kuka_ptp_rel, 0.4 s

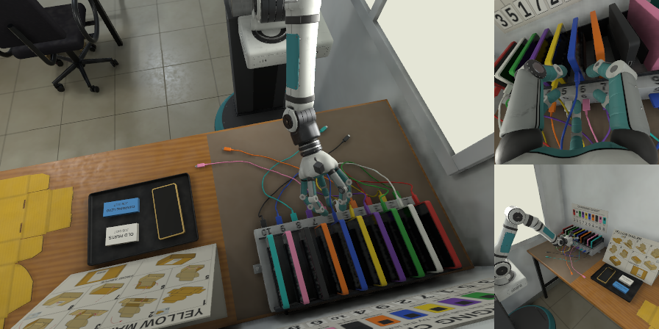R joints 4 26 118 155 35 -1, 747 12 928, 91 17 -37, -30 -34 -89, 60, tips 0 -38 147, 36 -12 146, 23 31 145, -22 31 146, -36 -12 146. Torso joints 564. Base. Camera 866 -228 1599, -39 5 -92, 18 98 -2

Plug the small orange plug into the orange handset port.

PTP_REL {A1 1.86, A2 -2.64, A3 2.67, A4 -2.86, A5 0.50, A6 1.65}
GRIP(61.7)
SET_ring({ring_x 1.5, ring_y -1.5, ring_z 0.5})
SET_little({little_x 1.2, little_y 0.0, little_z 0.6})
